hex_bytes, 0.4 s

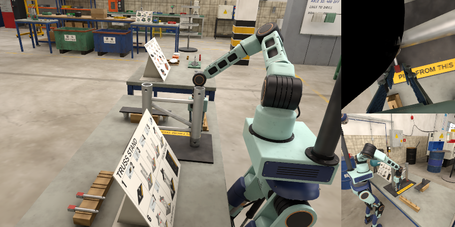R 151 623 1114, -1 99 -11, -99 0 10, 30. Base. Camera 671, 2 42 91, 100 -4 0

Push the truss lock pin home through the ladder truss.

6EE7F97E37BC92A7F2C90800800800
